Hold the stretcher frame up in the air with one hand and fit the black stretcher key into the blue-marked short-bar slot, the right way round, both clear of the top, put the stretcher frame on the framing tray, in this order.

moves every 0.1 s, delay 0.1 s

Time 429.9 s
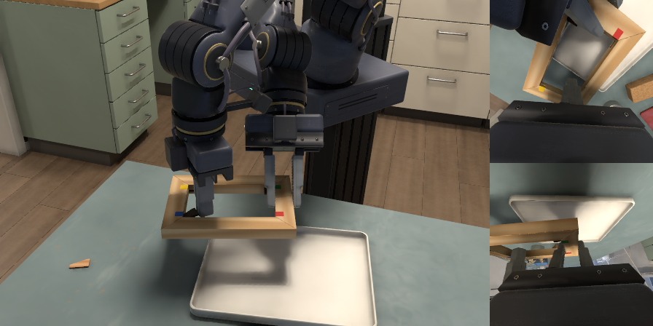C532 R518610391500576435600500499025e500536500 L490612389501600501539500408000e534508435

L500499502
L499499504
L499498504499502500500
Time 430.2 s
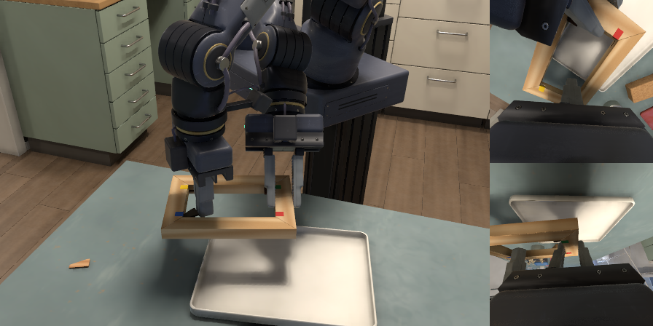C532 R518610391500576435600500499025e500536500 L490612389501600501539500408000e534508435

L498498501499506500500
L498499497500511500500
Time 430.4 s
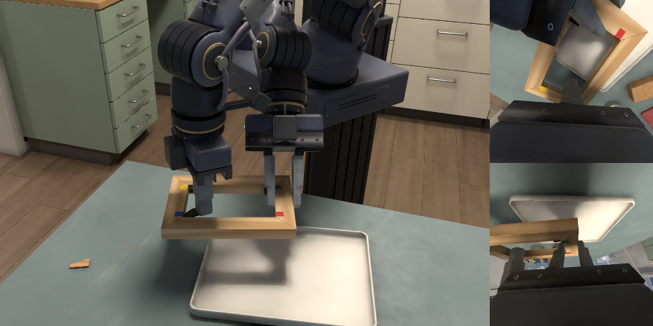C532 R518610391500576435600500499025e500536500 L489611390501600500537500407000e534507435

L498499493500515500500
L497499491500518501500
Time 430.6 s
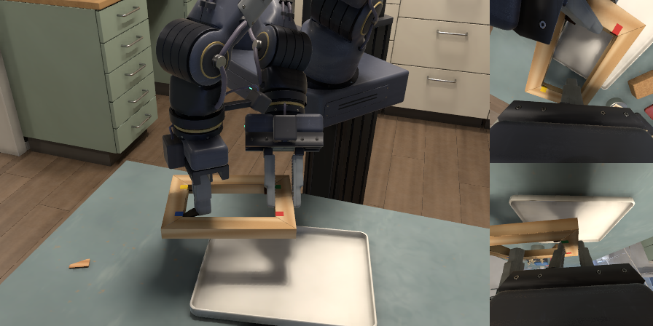C532 R518610390500576434600500499025e500536500 L489611389501600500531500405000e534508435

R502499502500501500500 L496498491499519501500
L494498492499518501500
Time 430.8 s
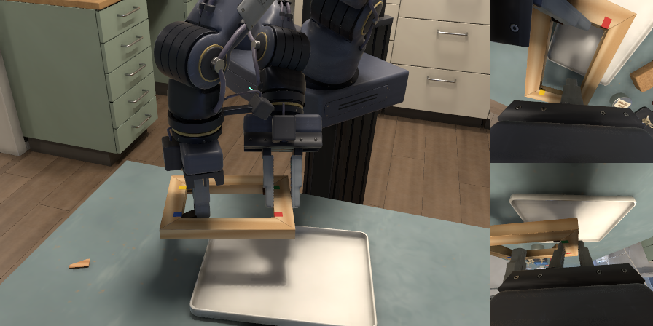C532 R517610390500575434600500500025e500536500 L489612387501600501519500402000e535509433

L493498493499513501500
L492499494500507501500
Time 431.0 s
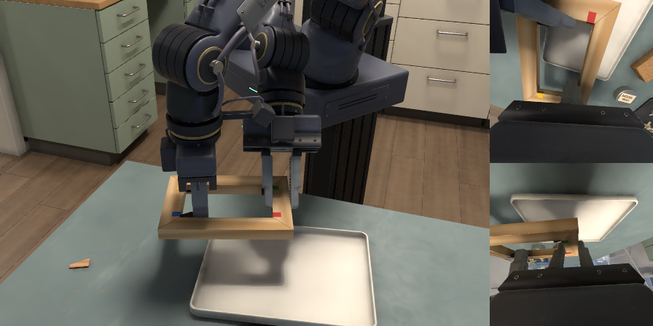C532 R517610390499575434600500499025e500536500 L489612385501600500506500400000e535510432

L491498495
L491498497499501502500
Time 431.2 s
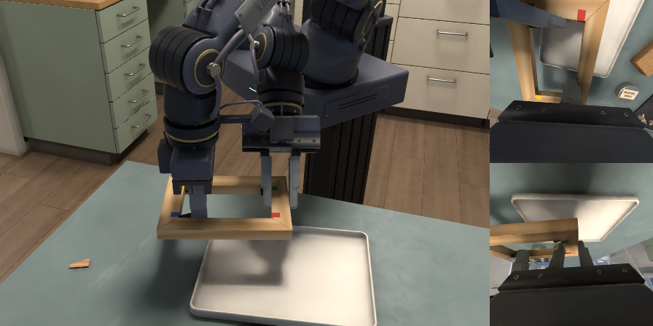C532 R516611390499575434600500499025e499537499 L488612384502600501500501400000e534512431

L491497498
L491497501
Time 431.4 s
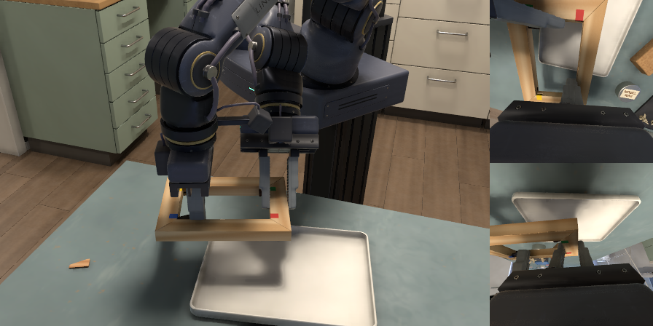C532 R516611390499575434600500499025e499537499 L488612384502600502500502400000e534512431

L491497503
L491497504
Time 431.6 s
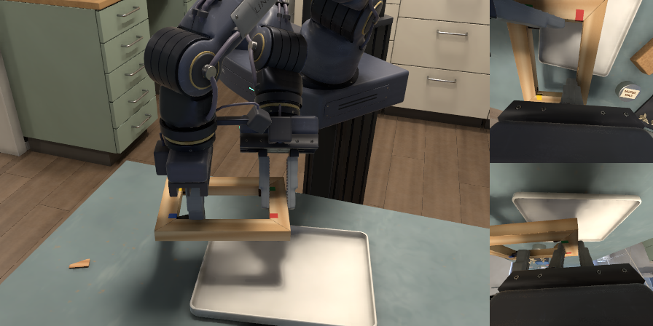C532 R515611390499575434600501499025e500537499 L487612384502600501500501400000e534512431

L492497504
L493498504
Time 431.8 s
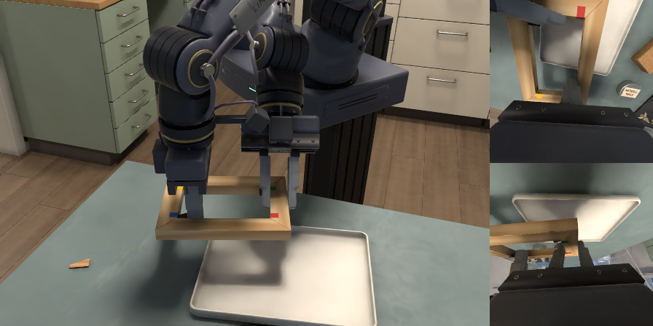C532 R516611390498575434600501498025e500536500 L487612385502600501499501400000e534512431

hold
hold
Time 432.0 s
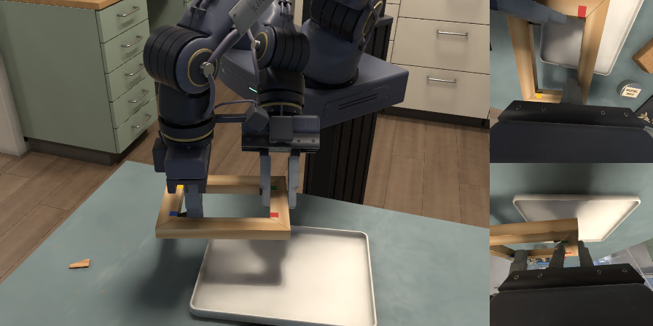C532 R516611390498576435600501497025e500536500 L487612385502600501499501400000e534512432

R508498503
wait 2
L502497503
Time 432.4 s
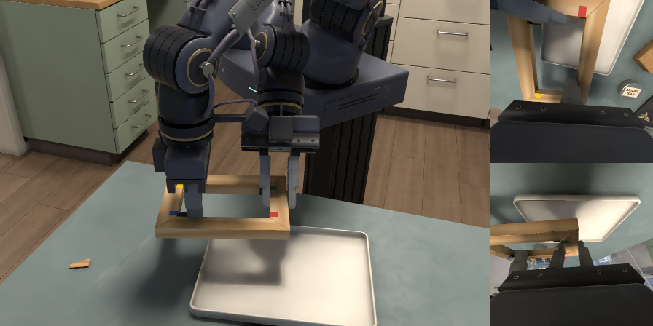C532 R516611390498576435600501497025e500536500 L487612385502600501499501400000e533512432

L508494505499500502500
L508482505
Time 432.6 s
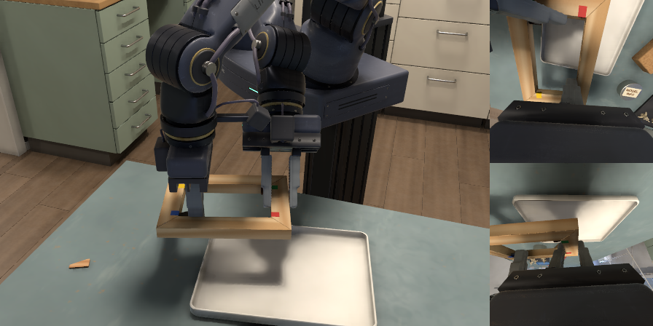C532 R517610390498576435600500498025e501536500 L488612385501600500499500400000e534511432

L504471502500500501540
L502475495500500500540
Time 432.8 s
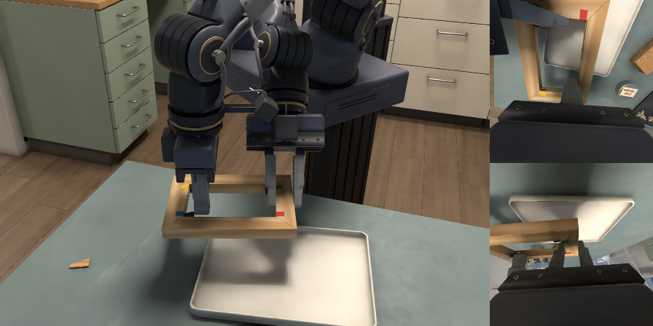C532 R518610391500576435600500499025e500536500 L489606386500600500499500400000e537507434

L503487489500500500540
L504497485500500500540
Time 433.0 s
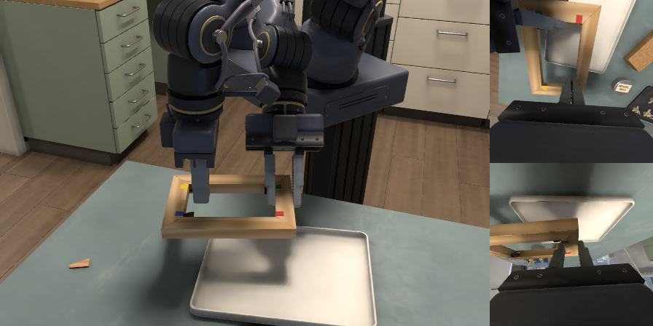C532 R518610391500576435600499499025e500536500 L489603385500600500499500400009e538507435

L504500486500500500528
L503500492
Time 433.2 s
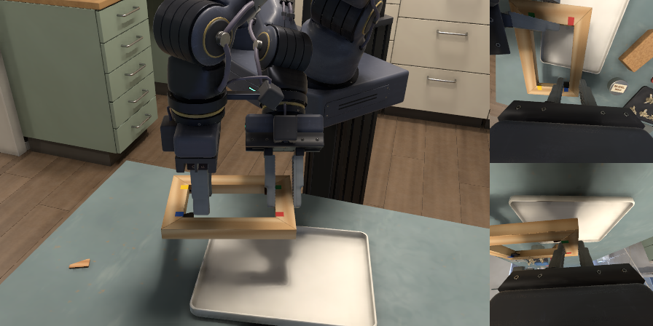C532 R518611391500576435600499499025e500536500 L490603380500600500499500400044e537509433

L501501498
L500504501
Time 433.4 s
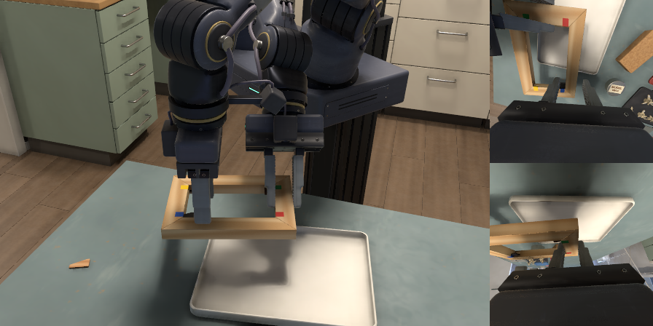C532 R518611391500576435600500499025e500536500 L491603379500600500499500400044e537509432

L500509501
L500515501
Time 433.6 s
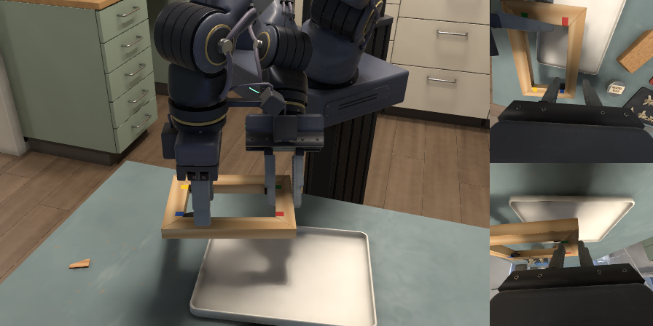C532 R518610391500576435600500499025e500536500 L490604380500600500499500400044e537510432

L501519501
L501516502
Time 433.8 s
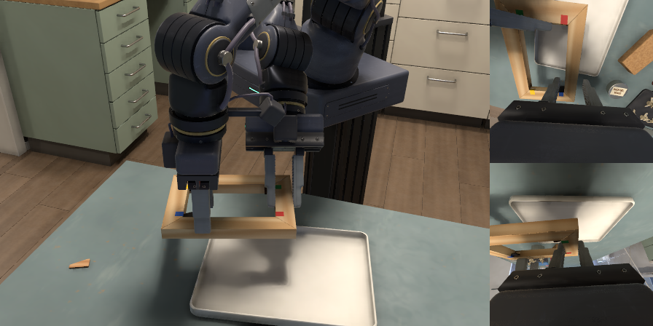C532 R518610391500576435600500499025e500536500 L490609379500600500499500400044e536512431

L500509502
hold
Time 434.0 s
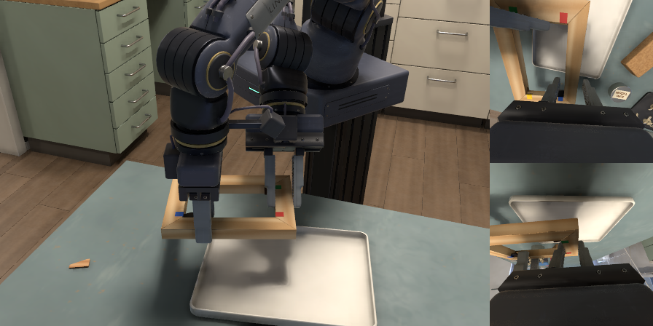C532 R518611391500576435600500499025e500536500 L491611379500600500499500400044e536512430

L500500501
hold
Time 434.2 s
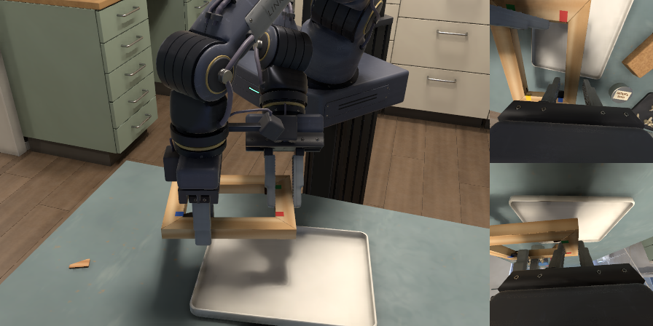C532 R518610391500576435600500499025e500536500 L490612379500600500499500400044e536513430

L501499501500500500460
L501499502500500500460
L500499502500500500460
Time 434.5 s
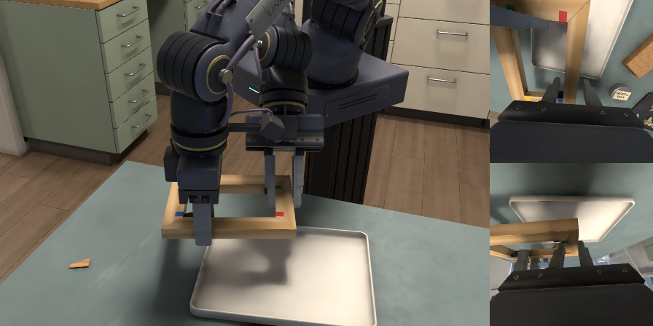C532 R518610391500576435600500499025e500536500 L491612379500600500499500400036e536513430

L500498501500500500464
hold
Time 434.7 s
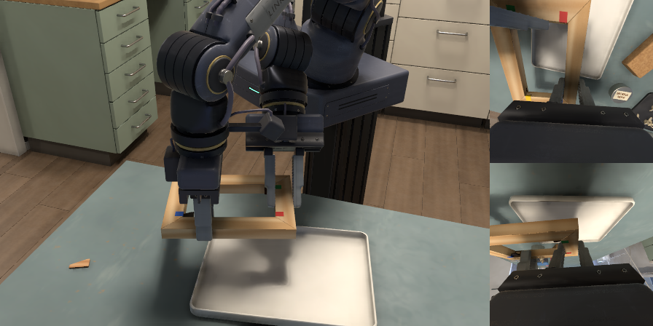C532 R518610391500576435600500499025e500536500 L491612380500600500499500400026e536513430

L500499501
hold
hold
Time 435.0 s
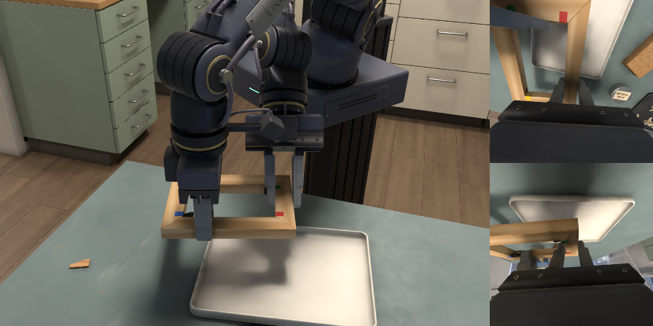C532 R518611391500576435600500499025e500536500 L491612379500600500499500400025e536513430

hold
hold
hold
R500499502500500500517
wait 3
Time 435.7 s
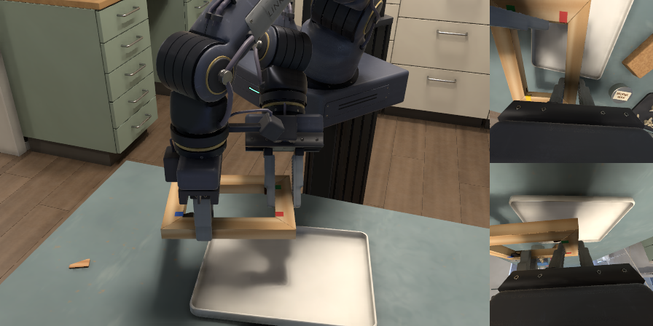C532 R518611391500576435600499499025e500536500 L490612379501600500499500400025e535513430

hold
hold
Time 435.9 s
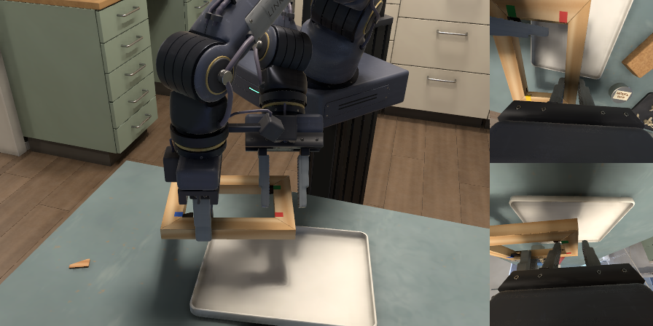C532 R518611391500576435600500499042e500536500 L490612379500600500499500400025e535513430

R500494503499500500504
R500485507
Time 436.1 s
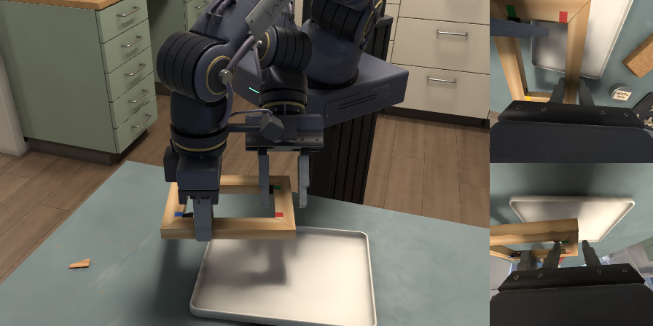C532 R518611391500576435600500499042e500536500 L490612379500600500499500400025e536513430

R501476517
R501473532
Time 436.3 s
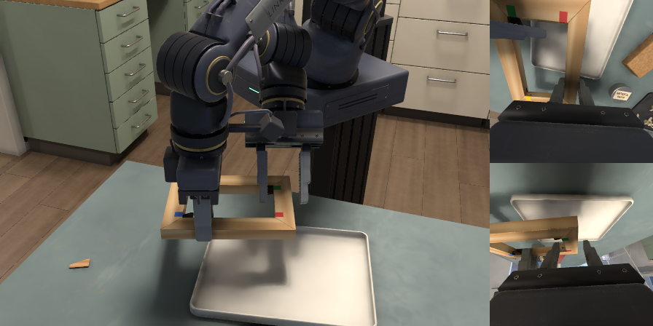C532 R518608392500575434600499499046e500533501 L490612379500600500499500400025e536513430

R496473540 L508503497499502500500
R486475539 L520511488499504500500
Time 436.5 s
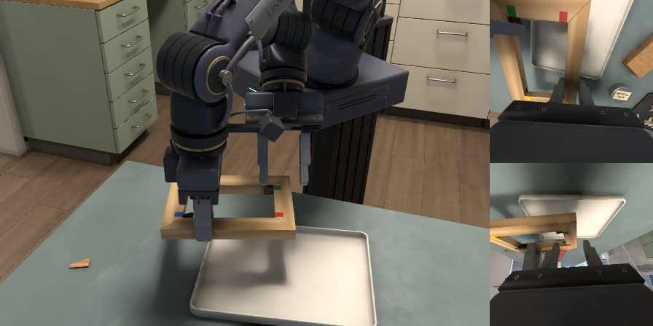C532 R518601400500575434600499499046e500519508 L491612379500600500499500400025e536513430

R482480533 L532519479500506500500e517515485
R485491524 L538521475500507501500e520518483
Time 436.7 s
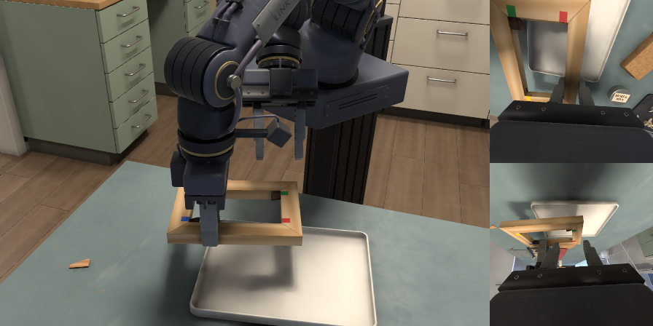C532 R515597406500575434600499499046e499515511 L494614377500600499496499400025e537514429

R490498516 L537518477500507501500
L526511484499505501500
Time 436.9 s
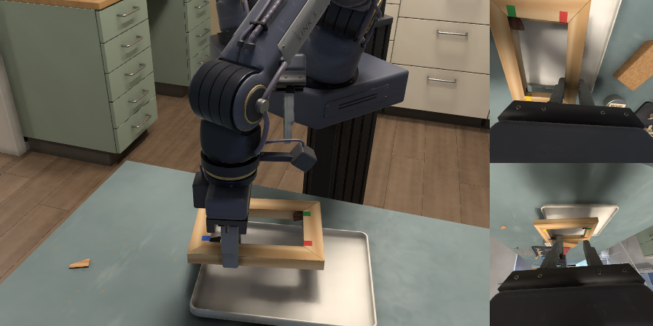C532 R512595412500575434600499499046e497509516 L504620370500600500490500401025e543519424

R499499503 L514505491499503500500
L506502497
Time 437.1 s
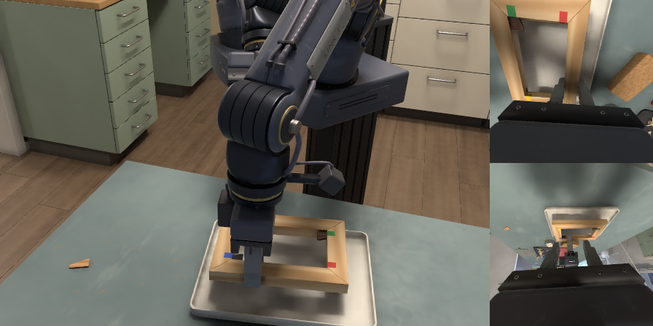C532 R511595412500575434600500499046e497509516 L508622367499600500487499401025e544520423

hold
hold
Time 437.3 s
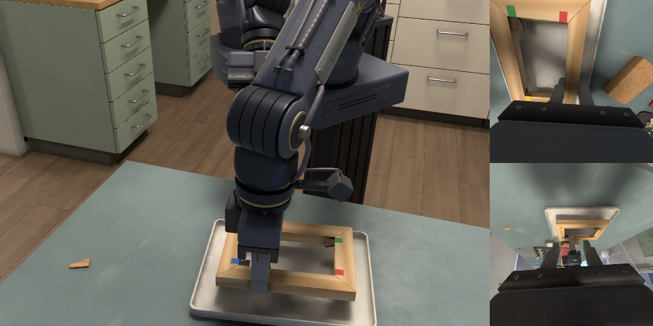C532 R511595412500575434600500499046e496508516 L509623366499600499486499401025e545521423

L500498502
hold
L500499502
L501505501
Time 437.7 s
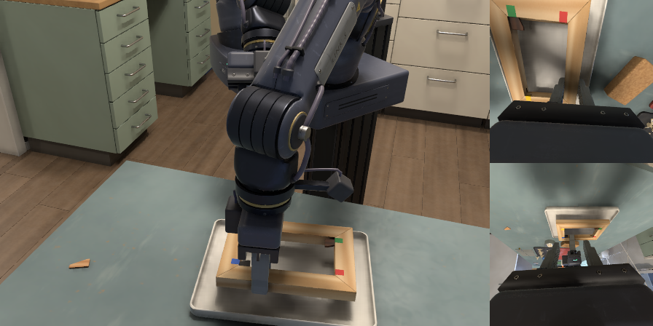C532 R511595412500575434600499499046e496509516 L509623366499600499486499401025e545521423

L501510501
L501512501
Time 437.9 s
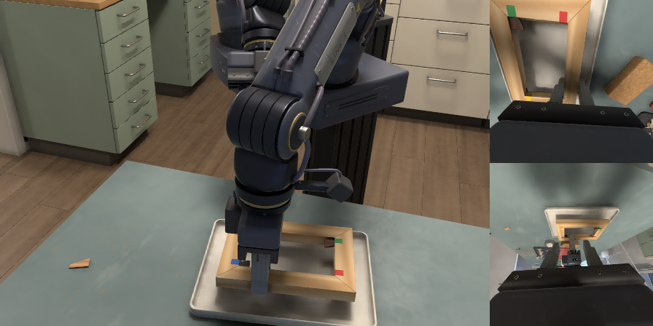C532 R511595412500575434600500499046e496509516 L510625366499600499486499401025e544522422

L500510501
L500507502
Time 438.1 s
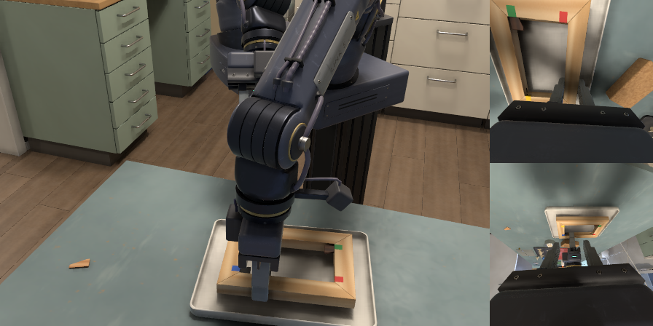C532 R511595412500575434600500499046e496509516 L510627366499600499486499401025e544523422

L500504501
hold
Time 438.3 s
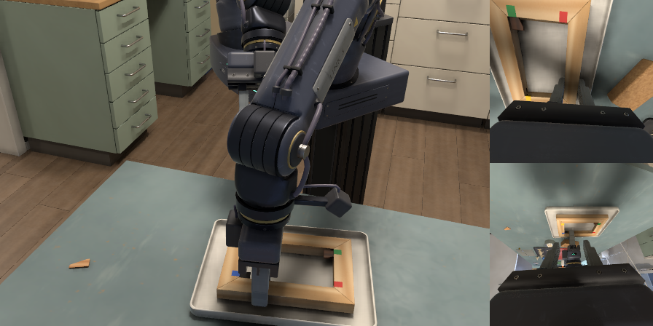C532 R511595412500575434600500499046e496509516 L509629366499600499486499401025e544524421

L501499501
hold
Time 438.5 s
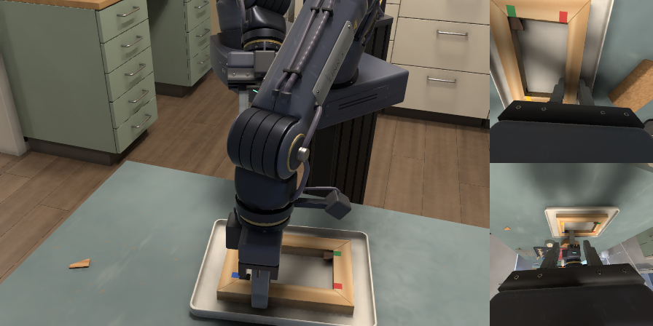C532 R511595412500575434600500499046e496509516 L509629366499600499486499401025e544524421

hold
L500499501500500500519
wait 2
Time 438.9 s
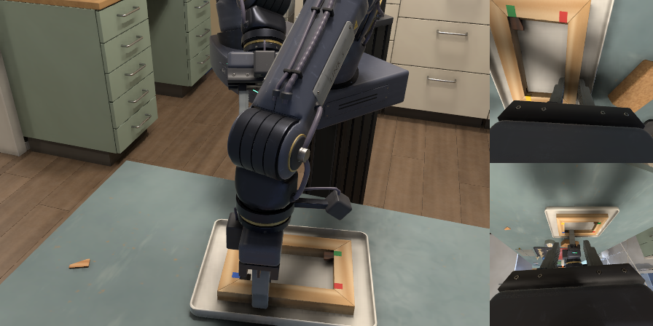C532 R511595412500575434600500499046e496509516 L510629366499600500486500401025e544524421

hold
hold
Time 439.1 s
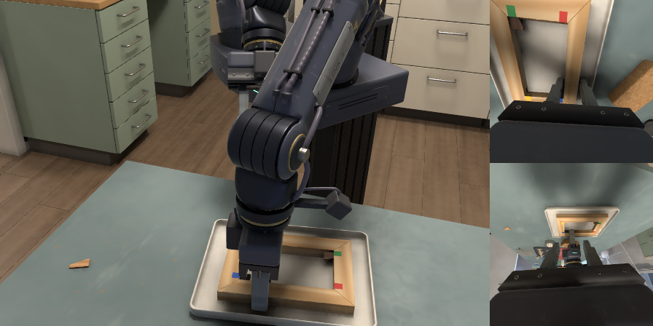C532 R511595412500575434600500499046e496509516 L510629366499600500486499401044e544524421

hold
L500497502
L500488502
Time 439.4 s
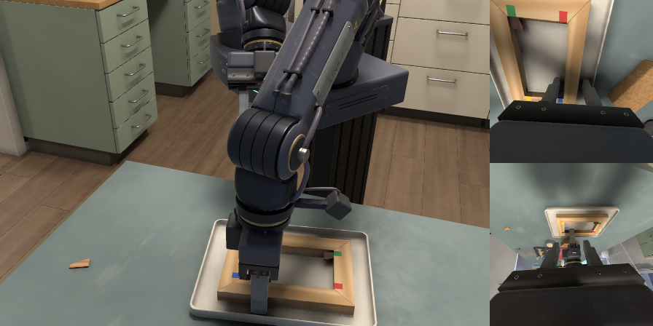C532 R511595412500575434600500499046e496509516 L510629366499600500486500401044e544524421

L500477501
L500467501
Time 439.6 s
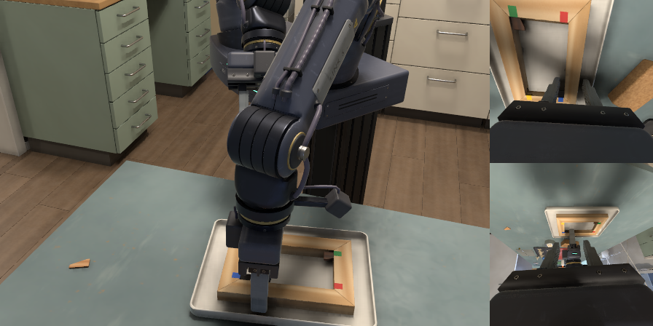C532 R511595412500575434600500499046e496509516 L510626366499600499486499401044e544522422

L500462501
L501460501
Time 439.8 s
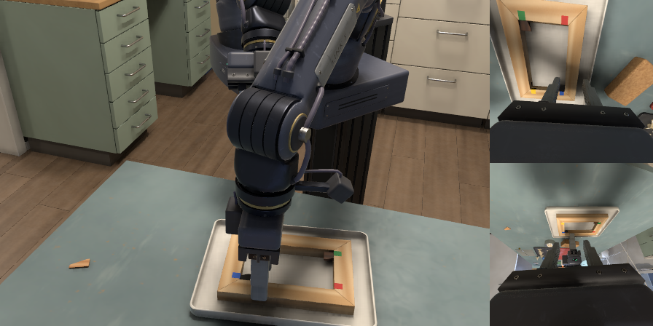C532 R511595412500575434600500499046e496509516 L509619366499600499486499401044e545518424

L501461501
L501474502
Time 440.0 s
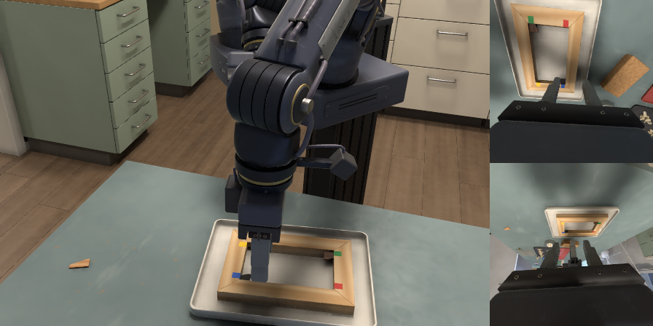C532 R511595412500575434600500499046e496509516 L510611366499600499486499401044e547514427

hold
L500499501
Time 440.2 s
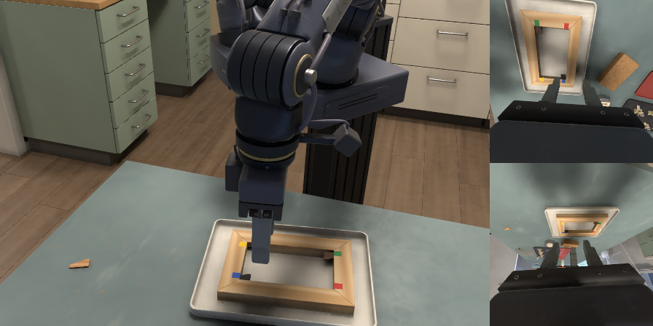C532 R511595412500575434600500499046e496509516 L510607367499600499486499401044e547513428

hold
hold
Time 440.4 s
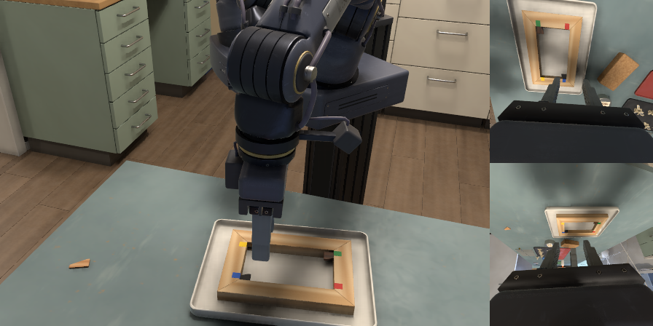C532 R511595412500575434600500499046e496509516 L510607366499600500486500401044e547514427

hold
hold
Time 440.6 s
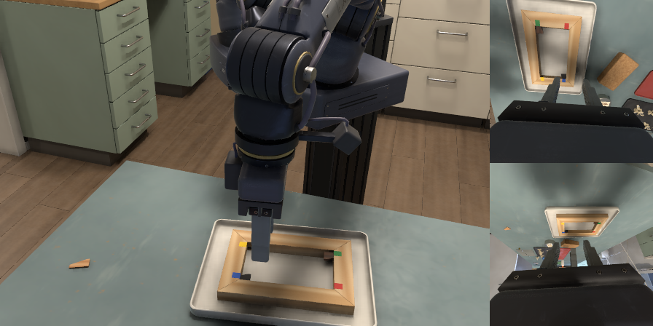C532 R511595412500575434600499499046e496509516 L510607366499600500486500401044e547514427

hold
hold
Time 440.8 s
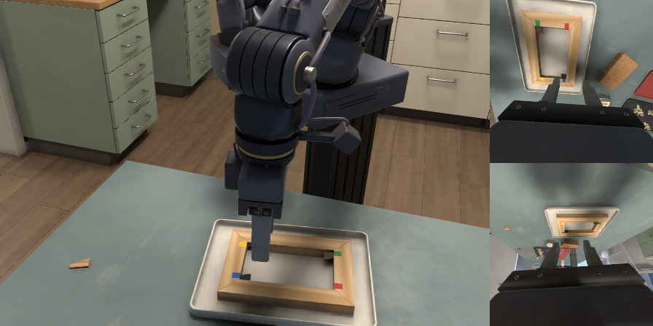C532 R511595412500575434600500499046e496509516 L510607366499600500486500401044e547514427

hold
hold
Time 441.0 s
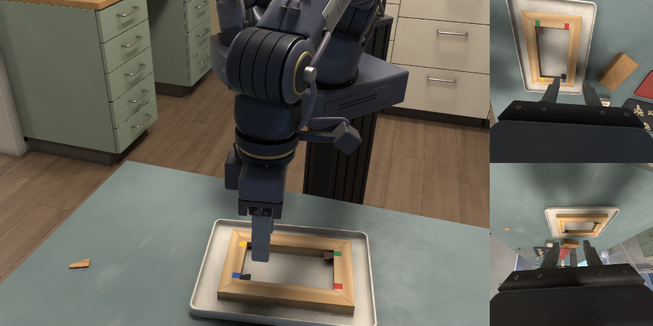C532 R511595412500575434600500499046e496509516 L510607366499600500486500401044e547514427

hold
hold
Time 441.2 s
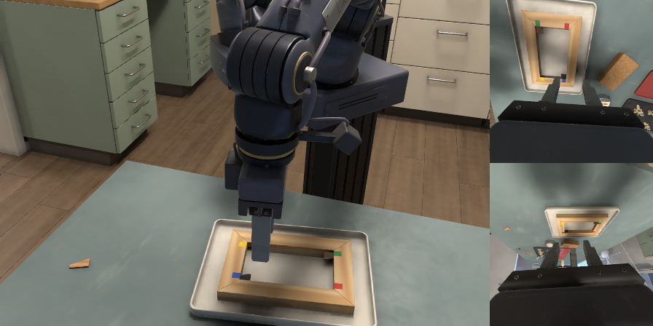C532 R511595412500575434600500499046e496509516 L510607366499600500486500401044e547514427

done
